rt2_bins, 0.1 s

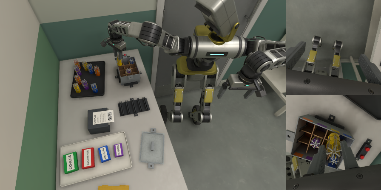R 7 -562 170, 1 -1 -100, -65 -76 1, 31. L 404 -7 299, 0 0 -100, 0 -100 0, 110. Base. Camera 852 -421 934, -58 1 -81, 0 100 1

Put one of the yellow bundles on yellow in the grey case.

0 124 144 128 128 128 123 193 128 128 128 128 128 128 0 128 128 128
